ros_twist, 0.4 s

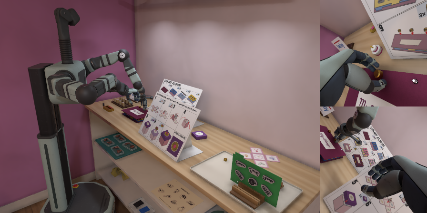R 439 -43 238, 22 26 -94, 61 72 34, 25, tips 13 21 104, 18 58 105, 3 58 105, -10 58 102. L 494 331 49, 1 0 -100, -11 -99 0, 29, tips 13 -18 104, 20 -60 105, 5 -60 105, -8 -34 56. Base. Camera 549 -1402 690, 4 94 -34, 100 -4 0

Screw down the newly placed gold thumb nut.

right_twist: {linear: {x: 0.000, y: 0.000, z: 0.000}, angular: {x: 0.00, y: 0.00, z: 0.00}}
right_gripper: {position: 0.025}
right_thumb: {thumb_x: 0.000, thumb_y: 0.000, thumb_z: 0.000}
right_index: {index_x: 0.000, index_y: 0.000, index_z: 0.000}
right_middle: {middle_x: 0.000, middle_y: 0.000, middle_z: 0.000}
right_ring: {ring_x: 0.000, ring_y: 0.000, ring_z: 0.000}
left_twist: {linear: {x: 0.000, y: 0.001, z: 0.000}, angular: {x: -0.01, y: 0.01, z: 1.56}}
left_gripper: {position: 0.029}
left_thumb: {thumb_x: 0.000, thumb_y: 0.000, thumb_z: 0.000}
left_index: {index_x: 0.000, index_y: 0.000, index_z: 0.000}
left_middle: {middle_x: 0.000, middle_y: 0.000, middle_z: 0.000}
left_ring: {ring_x: 0.000, ring_y: 0.000, ring_z: 0.000}
cmd_vel: {linear: {x: 0.000, y: 0.000}, angular: {z: 0.000}}
